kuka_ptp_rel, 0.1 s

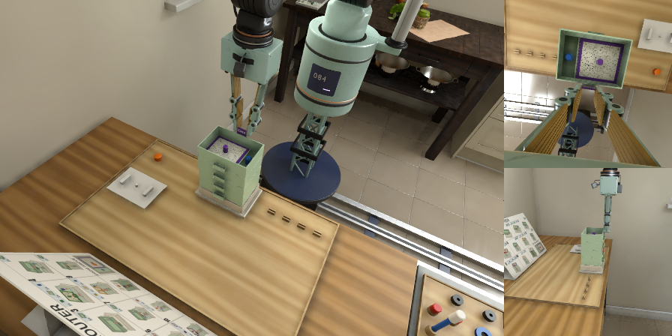R joints 6 36 114 0 30 -6, 720 -68 247, 0 0 -100, 1 -100 0, 29. Torso joints 259. Base. Camera 1316 220 784, -63 -26 -73, -47 88 9

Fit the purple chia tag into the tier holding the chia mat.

PTP_REL {A1 -0.02, A2 0.20, A3 0.05, A4 -0.04, A5 -0.28, A6 -0.21}
GRIP(21.8)
